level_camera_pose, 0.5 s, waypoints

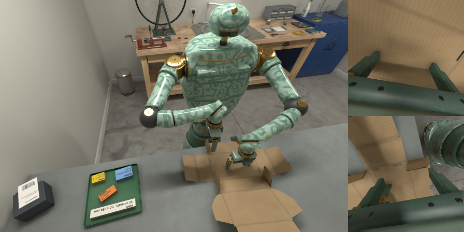R 173 707 498, 0 100 -9, -7 9 99, 94. L 319 810 417, 0 100 0, 98 0 18, 108. Base. Camera 824, -2 72 70, 100 3 0
R543677374500600491493509599094 L580702354500600500598500518108 B500500500

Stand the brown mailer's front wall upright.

R542693380500600493493507600094 L580705354501600500598499518109
